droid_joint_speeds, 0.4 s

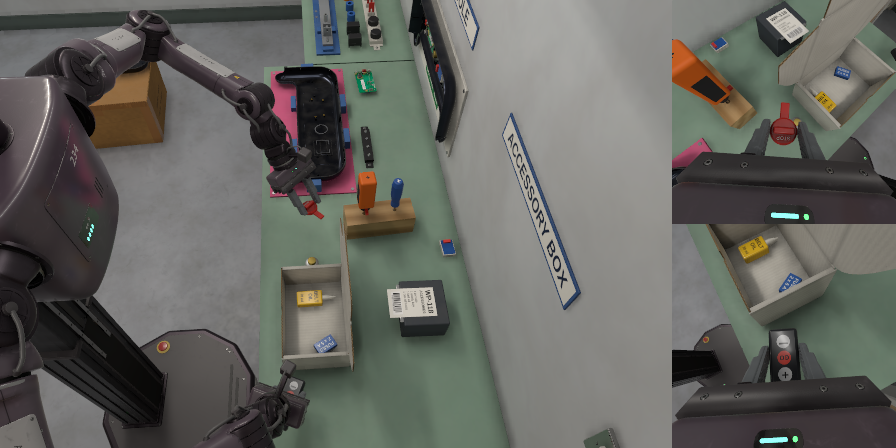R joints 30 61 -65 98 -41 -6 -140, 431 -200 93, 20 46 -86, 92 -39 0, 41. L joints 30 69 -54 107 -41 -10 -117, 491 232 190, 40 -41 -82, -71 -71 0, 39. Torso joints 936. Base. Camera 505 -508 1189, 4 56 -83, 100 -7 0

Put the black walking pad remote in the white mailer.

[-0.07, -0.02, 0.12, 0.48, 0.12, -0.67, 0.81, 0.66, 0.00, -0.01, 0.00, -0.01, 0.00, 0.00, 0.00, 0.68, 0.000, 0.000, 0.000, 0.000]
